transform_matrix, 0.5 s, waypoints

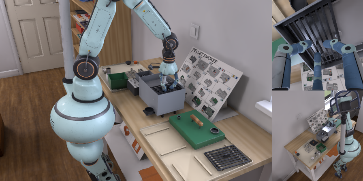R 375 -127 162, 2 4 -100, 81 58 4, 30, tips 0 -24 147, 20 12 146, -19 11 147. Base. Camera -236 -1088 786, 36 79 -50, 91 -41 -1
matrix: -0.580 0.814 0.017 0.375 0.814 0.579 0.041 -0.127 0.024 0.038 -0.999 0.162; gripper: 0.030; thumb: 0.000 -0.024 0.147; index: 0.020 0.012 0.146; middle: -0.019 0.011 0.147
base: 0.000 0.000 0.000

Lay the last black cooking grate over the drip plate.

matrix: -0.561 0.828 0.011 0.383 0.827 0.561 0.037 -0.195 0.024 0.029 -0.999 0.194; gripper: 0.029; thumb: 0.000 -0.023 0.147
